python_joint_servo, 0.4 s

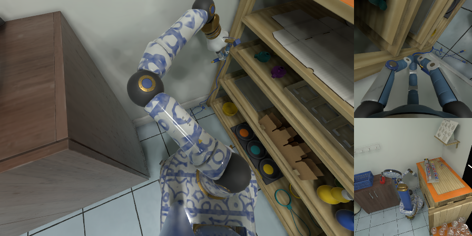R joints -61 66 -99 92 -135 -68 36, 574 -37 561, 21 -53 -82, -31 76 -57, 0, tips 0 -5 148, 5 4 149, -6 4 149. Torso joints 11. Base. Head 3 63. Camera 3 154 1015, 45 2 -89, 5 -100 0
arm.servo_j([-1.065, 1.150, -1.719, 1.607, -2.353, -1.190, 0.634])
arm.gripper.move(0.000)
arm.move_thumb(0.000, -0.005, 0.148)
arm.move_index(0.005, 0.004, 0.149)
arm.move_middle(-0.006, 0.004, 0.149)
torso.move(0.011)
base.move(0.000, 0.000, 0.000)
head.move(0.051, 1.098)

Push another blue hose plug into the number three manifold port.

arm.gripper.move(0.015)
arm.move_thumb(0.000, 0.011, 0.138)
arm.move_index(-0.016, -0.009, 0.133)
arm.move_middle(0.015, -0.008, 0.134)
head.move(0.049, 1.098)
